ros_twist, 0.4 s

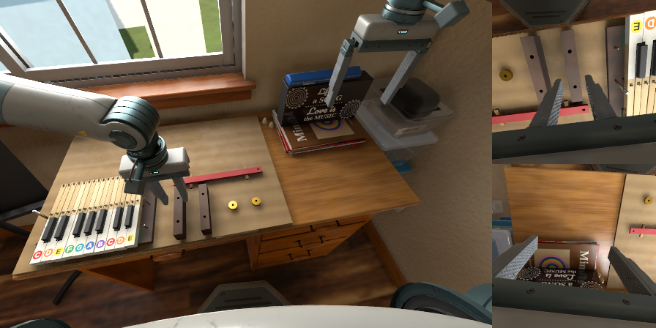R 527 -310 281, 0 0 -100, 0 100 0, 128. L 405 160 86, 0 0 -100, -11 99 0, 40. Base. Camera 130 -7 576, 61 -5 -79, -8 -100 0

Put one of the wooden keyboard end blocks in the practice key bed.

right_twist: {linear: {x: 0.000, y: 0.001, z: 0.000}, angular: {x: 0.00, y: 0.00, z: 0.00}}
right_gripper: {position: 0.128}
left_twist: {linear: {x: -0.001, y: 0.000, z: -0.008}, angular: {x: 0.00, y: 0.00, z: -0.01}}
left_gripper: {position: 0.040}
cmd_vel: {linear: {x: 0.000, y: 0.000}, angular: {z: 0.000}}
